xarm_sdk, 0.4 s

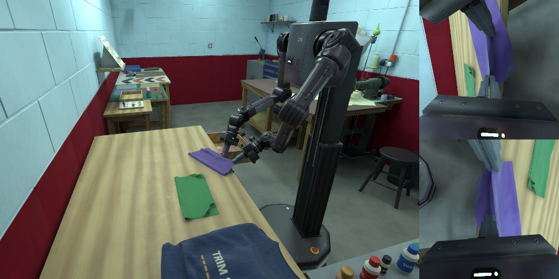R 449 -54 826, 41 40 -82, 75 36 55, 0. L 411 51 841, 83 1 -56, -56 0 -83, 3. Base. Camera 680 1085 1463, -12 -90 -42, -99 13 0
right.set_servo_cartesian([449.0, -53.9, 825.7, 146.2, -9.1, 121.5])
right.set_gripper_position(0)
left.set_servo_cartesian([410.9, 50.6, 841.2, -124.0, 0.5, -89.4])
left.set_gripper_position(22)
base.move(0.0, 0.0, 0.0)

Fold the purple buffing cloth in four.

right.set_servo_cartesian([451.2, -53.2, 819.9, 142.7, -8.1, 121.5])
right.set_gripper_position(33)
left.set_servo_cartesian([410.5, 50.5, 841.3, -124.0, 0.5, -89.4])
left.set_gripper_position(42)
